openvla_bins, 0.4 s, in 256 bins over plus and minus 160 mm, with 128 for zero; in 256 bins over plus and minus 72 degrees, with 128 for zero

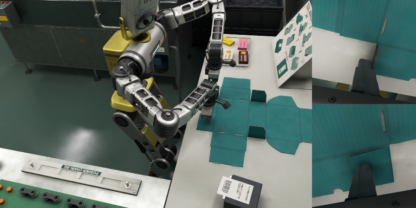R 245 77 1381, 12 70 70, -27 70 -66, 0. L 295 -95 1487, 11 70 71, -27 70 -66, 0. Base. Camera 1072, -11 -70 -70

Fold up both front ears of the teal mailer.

128 128 128 128 128 128 0 118 168 110 128 128 128 0 128 128 128
